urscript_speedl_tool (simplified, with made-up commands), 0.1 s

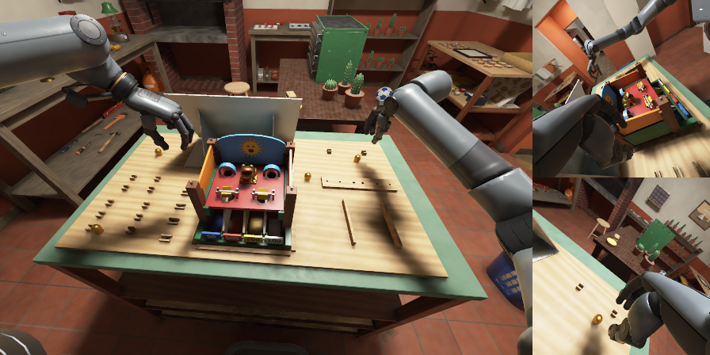R 362 393 582, -2 100 -1, 4 1 100, 36, tips 17 21 123, 26 73 124, 6 73 124, -13 40 67. L -233 307 416, 2 100 -3, -99 2 -15, 29, tips 16 -24 124, 26 -70 125, 6 -70 125, -13 -40 67. Base. Head 3 46. Camera 541, 0 72 70, 100 0 0

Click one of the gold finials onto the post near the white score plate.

right: speedl(in_tool([0.015, 0.057, 0.183, -0.07, -0.10, 0.05]), a=5)
right: rq_move(161)
right: set_thumb([0.000, 0.000, 0.000])
right: set_index([0.000, 0.000, 0.000])
right: set_middle([0.000, 0.000, 0.000])
right: set_ring([0.000, 0.000, 0.000])
left: speedl(in_tool([-0.037, 0.207, -0.032, -0.03, -0.06, -0.80]), a=5)
left: rq_move(177)
left: set_thumb([0.000, 0.000, 0.000])
left: set_index([0.000, 0.000, 0.000])
left: set_middle([0.000, 0.000, 0.000])
left: set_ring([0.000, 0.000, 0.000])
set_base([0.000, 0.000, 0.00])
set_head([0.00, 0.00])
